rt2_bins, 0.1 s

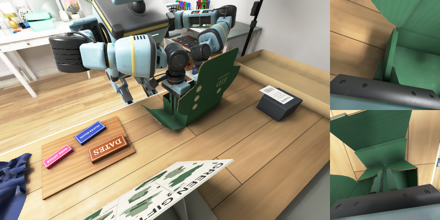R 545 -119 81, 0 0 -100, -100 3 0, 12. L 557 107 24, 45 -1 -89, -2 -100 0, 9. Base. Camera 888 -439 503, -57 44 -69, 63 77 -2

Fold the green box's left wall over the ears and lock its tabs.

0 128 128 132 126 127 135 225 128 128 129 127 129 128 255 128 128 128
